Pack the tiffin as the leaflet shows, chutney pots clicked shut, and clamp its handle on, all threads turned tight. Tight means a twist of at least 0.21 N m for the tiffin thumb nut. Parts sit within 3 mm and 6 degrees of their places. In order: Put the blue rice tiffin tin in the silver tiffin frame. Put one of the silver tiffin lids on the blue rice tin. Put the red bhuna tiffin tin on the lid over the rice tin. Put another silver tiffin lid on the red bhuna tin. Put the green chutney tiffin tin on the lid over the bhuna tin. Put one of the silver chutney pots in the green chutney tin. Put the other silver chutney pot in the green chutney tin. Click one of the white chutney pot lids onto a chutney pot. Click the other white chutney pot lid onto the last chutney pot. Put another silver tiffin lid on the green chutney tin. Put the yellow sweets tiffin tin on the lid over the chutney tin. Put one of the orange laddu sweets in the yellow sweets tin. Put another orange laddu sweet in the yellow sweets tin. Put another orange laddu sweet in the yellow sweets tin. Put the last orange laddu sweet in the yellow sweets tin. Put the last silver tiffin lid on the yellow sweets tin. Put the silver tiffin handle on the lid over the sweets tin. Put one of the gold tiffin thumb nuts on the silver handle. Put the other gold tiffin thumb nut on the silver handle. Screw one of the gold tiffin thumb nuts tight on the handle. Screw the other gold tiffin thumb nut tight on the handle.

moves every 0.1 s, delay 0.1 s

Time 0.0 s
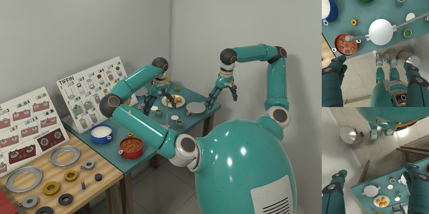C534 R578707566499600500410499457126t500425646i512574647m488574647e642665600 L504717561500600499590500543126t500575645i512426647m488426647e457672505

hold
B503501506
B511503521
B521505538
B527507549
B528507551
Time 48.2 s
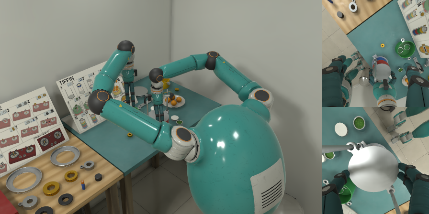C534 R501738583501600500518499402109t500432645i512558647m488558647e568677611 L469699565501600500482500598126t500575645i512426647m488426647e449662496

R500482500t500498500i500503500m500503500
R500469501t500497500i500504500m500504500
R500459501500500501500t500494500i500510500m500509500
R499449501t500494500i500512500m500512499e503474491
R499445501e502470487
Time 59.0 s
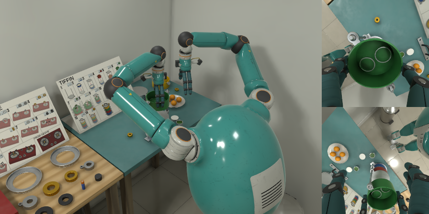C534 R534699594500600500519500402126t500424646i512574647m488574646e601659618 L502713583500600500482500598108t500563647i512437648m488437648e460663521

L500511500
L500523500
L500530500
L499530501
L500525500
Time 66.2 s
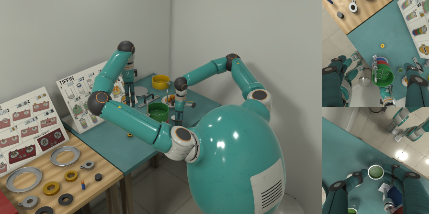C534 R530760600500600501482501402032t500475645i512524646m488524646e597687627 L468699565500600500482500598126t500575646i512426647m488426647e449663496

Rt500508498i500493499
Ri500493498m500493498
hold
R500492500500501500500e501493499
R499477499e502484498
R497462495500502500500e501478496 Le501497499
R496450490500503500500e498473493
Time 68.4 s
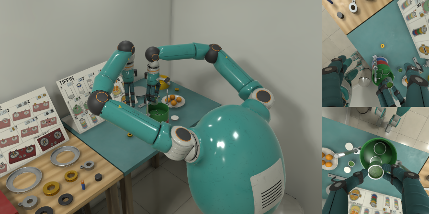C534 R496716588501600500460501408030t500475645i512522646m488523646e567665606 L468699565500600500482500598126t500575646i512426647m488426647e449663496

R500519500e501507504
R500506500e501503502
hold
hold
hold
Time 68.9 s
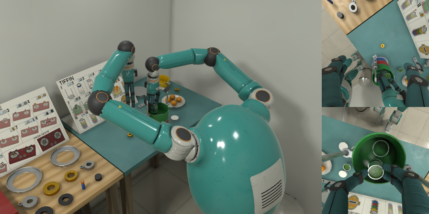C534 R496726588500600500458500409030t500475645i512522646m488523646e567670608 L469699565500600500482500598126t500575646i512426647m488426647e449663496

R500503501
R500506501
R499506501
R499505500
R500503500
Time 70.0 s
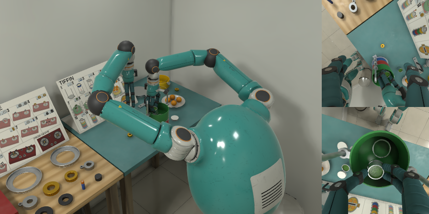C534 R496729588500600500459500409031t500475645i512523646m488523646e567671609 L469699565500600500482500598126t500575646i512426647m488426647e449663496

R499463500t500497500i500503500m500503500
R500454500e501479490
R500452500t500498500i500503500e500478488
R499458500e499481488
R499474500m500501500e499488491
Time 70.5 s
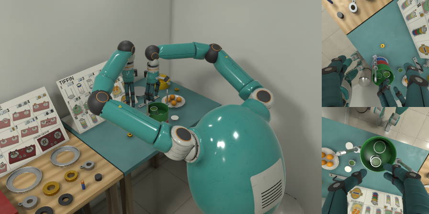C534 R496709588500600500459500409037t500472646i512526647m488527647e567663605 L469699565500600500482500598126t500575646i512426647m488426647e449663496

R500490500
R500497501m500501500
R500499501
hold
hold
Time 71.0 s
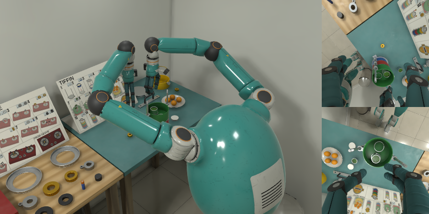C534 R496702588500600500459500409039t500471646i512528647m488528647e567660602 L468699565500600500482500598126t500575646i512426647m488426647e449663496

hold
R502507511500502500500t500493500i500507500m500507500
R504514524500504500500
R505521536500505500500
R506525543500506500500
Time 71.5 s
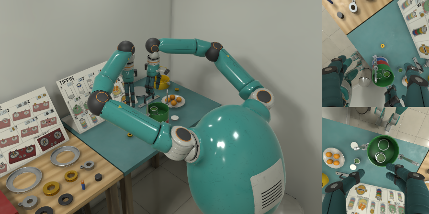C534 R497706595500600500455500411050t500466646i512533647m488533647e568661605 L468699565500600500482500598126t500575646i512426647m488426647e449663496

R506529547500507500500
R506530546500507500500e510516514
R506535540500507500500e509518513
R505541535501507500500e508521512
R504548524501507500500e505524511
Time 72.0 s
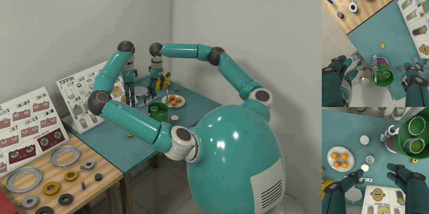C534 R500724620500600500444500417053t500464646i512534647m488534647e573671613 L468699565500600500482500598126t500575646i512426647m488426647e449663496

R502550514500507501500e503525510
R501546506500506501500e502521507
R501536502501504500500
R500521500500502500500
R500510499500501500500
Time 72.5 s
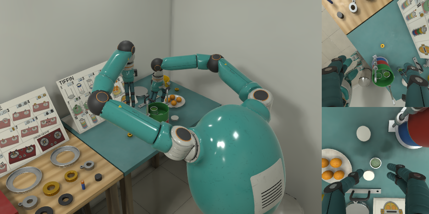C534 R501747626500600500435500424053t500464646i512534647m488534647e575683617 L468699565500600500482500598126t500575646i512426647m488426647e449663496

R500503500
hold
hold
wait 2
R500508499
R501517499
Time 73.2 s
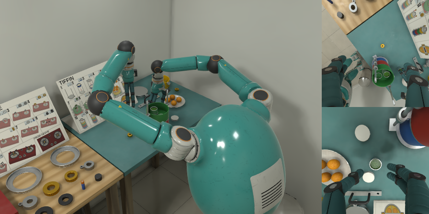C534 R501749626500600500435500424053t500464646i512534647m488534647e575685618 L468699565500600500482500598126t500575646i512426647m488426647e449663496

R501521499
R501519500
R501516500
R500511500
hold
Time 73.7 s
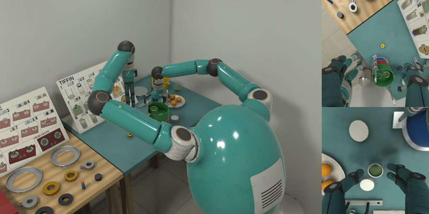C534 R501758625500600500435500424053t500464646i512534647m488534647e575690618 L468699565500600500482500598126t500575646i512426647m488426647e449663496

hold
R500500500
hold
Rt500504500i500496500m500496500
Rt500512500i500488500m500488500
Rt500512500i500488500m500488500
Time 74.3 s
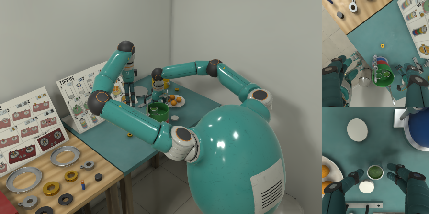C534 R501760625500600500435500424052t500465646i512534647m488534647e574691619 L468699565500600500482500598126t500575646i512426647m488426647e449663496

Rt500502500i500498500m500498500
Rt500505498i500496499m500496499
Rt500508497i500494498m500494498
Rt500510497i500492498m500492498
hold
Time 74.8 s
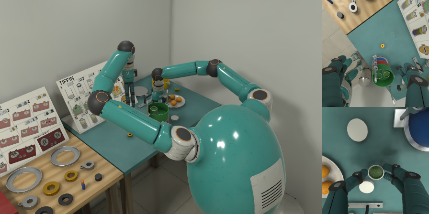C534 R501760625500600500435500424031t500476645i512524646m488524646e574691619 L468699565500600500482500598126t500575646i512426647m488426647e449663496

hold
R500485501500501500500
R500469500500503500500e502481498
R499456498500504500500e501473496
R498448494500505500500
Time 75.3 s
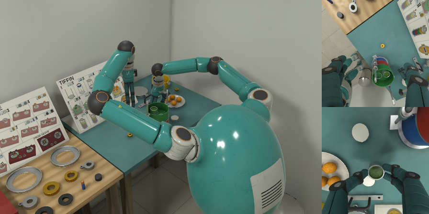C534 R501751625500600500433500426030t500476645i512523646m488524646e575687618 L468699565500600500482500598126t500575646i512426647m488426647e449663496

R496445487500505500500
R493445481500505500500
R492450474500505499500e490473484
R491452468500505499500e489472481
R489453465500505500500e489475480
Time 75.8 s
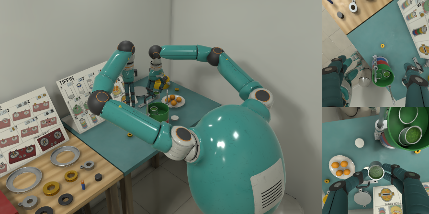C534 R498721615500600500426500433030t500476645i512523646m488524646e573672613 L469699565500600500482500598126t500575646i512426647m488426647e449663496

R489456464500505500500e488477478
R492458462500506500500
R495464459500506500500
R506493459500506500500
R517520462500507500500e514497509
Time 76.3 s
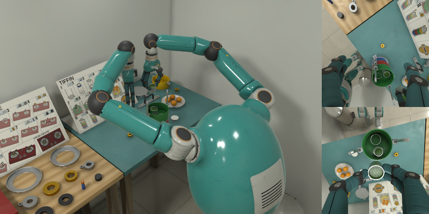C534 R495700593500600501419500441030t500476645i512523646m488524646e567659601 L468699564500600500482500598126t500575646i512426647m488426647e449663496

R524538470499506500500e515504516
R524544476499505500500e514509516
R517544484499504500500e508511513
R509538491499503500500
R503523497499502500500
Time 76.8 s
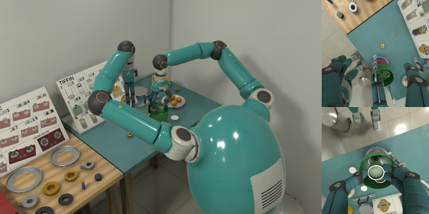C534 R505722579500600500414500450030t500476645i512523646m488524646e573661608 L469699565500600500482500598126t500575646i512426647m488426647e449663496

R501509500
hold
R500501500
hold
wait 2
R500502500
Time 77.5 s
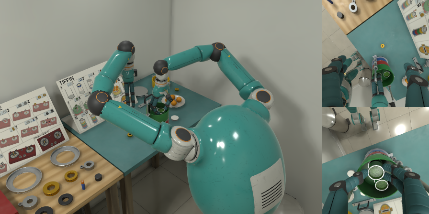C534 R505726579500600500413500451030t500476645i512523646m488524646e573664609 L468699565500600500482500598126t500575646i512426647m488426647e449663496

R500505500
R500506500
R500506500
hold
hold
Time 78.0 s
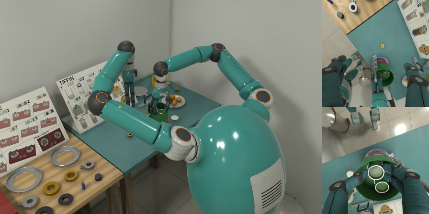C534 R505728579500600500413500451030t500476645i512523646m488524646e573665610 L468699565500600500482500598126t500575646i512426647m488426647e449663496

hold
R500502499t500504499i500497499m500497499
Rt500499500i500499500m500499500
R500492500t500498500i500502500m500502500
R500479500501500499500t500498500i500503500m500503500
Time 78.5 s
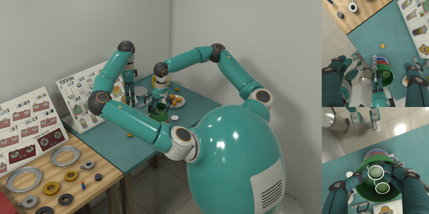C534 R505729579500600500413500451032t500475645i512524646m488524646e573665610 L468699565500600500482500598126t500575646i512426647m488426647e449663496

R499463500e503480491
R499454500t500499500i500502500
R500453501t500498500i500502500m500501500
R500460501500501500500m500501500
R499474500
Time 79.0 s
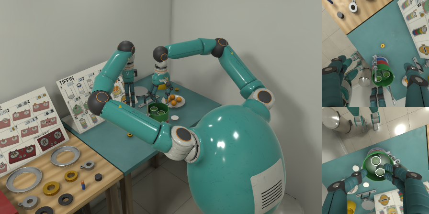C534 R505707579500600500413500451037t500472645i512527646m488527646e574657606 L468699565500600500482500598126t500575646i512426647m488426647e449663496

R499488500
hold
R500499500
hold
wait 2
R512506505t500490500i500509500m500510500
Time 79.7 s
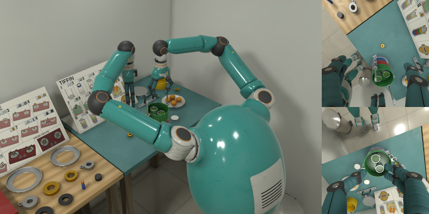C534 R505702579500600500413500451039t500472645i512528646m488527646e574654604 L468699565500600500482500598126t500575646i512426647m488426647e449663496

R525513510i500511500m500511500e523501516
R536518515e534503522
R543521519e540508525
R545524521e544510524
R544528523e544514522
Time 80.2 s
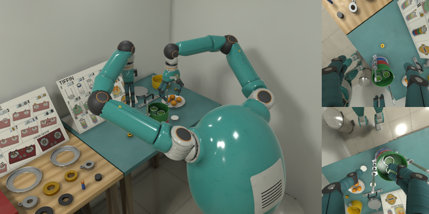C534 R520709585500600501413500451058t500462645i512538646m488537646e588656613 L469699565500600500482500598126t500575646i512426647m488426647e449663496

R535531527t500499501e537517518
R524538531e529521516
R507541533e514521512
R493543533e499523509
R483543533e488526508
